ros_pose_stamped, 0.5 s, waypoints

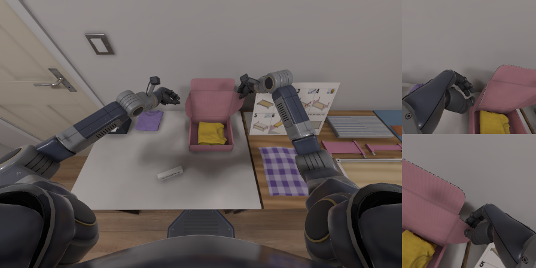R 653 -198 1010, 11 24 -96, 99 0 11, 0, tips 13 42 123, 23 55 125, 5 55 124, -10 43 56, -22 42 51. L 601 113 1029, 22 -70 -68, -95 -32 2, 6, tips 16 -37 123, 24 -59 125, 6 -58 125, -10 -40 65, -21 -39 59. Base. Head 0 56. Camera 105 0 1487, 56 0 -83, 0 -100 0
right_pose: {position: {x: 0.6534, y: -0.1979, z: 1.0096}, orientation: {x: -0.697, y: -0.704, z: -0.124, w: 0.047}}
right_gripper: {position: 0.0000}
right_thumb: {thumb_x: 0.0132, thumb_y: 0.0424, thumb_z: 0.1233}
right_index: {index_x: 0.0231, index_y: 0.0545, index_z: 0.1251}
right_middle: {middle_x: 0.0046, middle_y: 0.0545, middle_z: 0.1239}
right_ring: {ring_x: -0.0098, ring_y: 0.0432, ring_z: 0.0561}
right_little: {little_x: -0.0217, little_y: 0.0420, little_z: 0.0506}
left_pose: {position: {x: 0.6008, y: 0.1127, z: 1.0291}, orientation: {x: 0.746, y: -0.532, z: 0.322, w: 0.241}}
left_gripper: {position: 0.0062}
left_thumb: {thumb_x: 0.0156, thumb_y: -0.0374, thumb_z: 0.1233}
left_index: {index_x: 0.0236, index_y: -0.0587, index_z: 0.1251}
left_middle: {middle_x: 0.0061, middle_y: -0.0584, middle_z: 0.1247}
left_ring: {ring_x: -0.0101, ring_y: -0.0402, ring_z: 0.0653}
left_little: {little_x: -0.0210, little_y: -0.0390, little_z: 0.0591}
base: {forward: 0.0000, left: 0.0000, turn_left: 0.000}
head: {pan: 0.000, tilt: 0.978}

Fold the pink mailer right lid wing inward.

right_pose: {position: {x: 0.6533, y: -0.1979, z: 1.0098}, orientation: {x: -0.697, y: -0.704, z: -0.125, w: 0.048}}
right_thumb: {thumb_x: 0.0191, thumb_y: 0.0673, thumb_z: 0.1114}
right_index: {index_x: 0.0207, index_y: 0.0404, index_z: 0.1183}
right_middle: {middle_x: 0.0052, middle_y: 0.0431, middle_z: 0.1178}
right_ring: {ring_x: -0.0100, ring_y: 0.0430, ring_z: 0.0560}
right_little: {little_x: -0.0210, little_y: 0.0412, little_z: 0.0512}
left_pose: {position: {x: 0.6102, y: 0.1060, z: 1.0110}, orientation: {x: 0.657, y: -0.606, z: 0.327, w: 0.307}}
left_gripper: {position: 0.0002}
left_thumb: {thumb_x: 0.0150, thumb_y: -0.0430, thumb_z: 0.1245}
left_index: {index_x: 0.0237, index_y: -0.0508, index_z: 0.1253}
left_middle: {middle_x: 0.0061, middle_y: -0.0514, middle_z: 0.1252}
left_ring: {ring_x: -0.0099, ring_y: -0.0402, ring_z: 0.0661}
left_little: {little_x: -0.0214, little_y: -0.0390, little_z: 0.0599}
base: {forward: 0.0000, left: 0.0001, turn_left: 0.000}
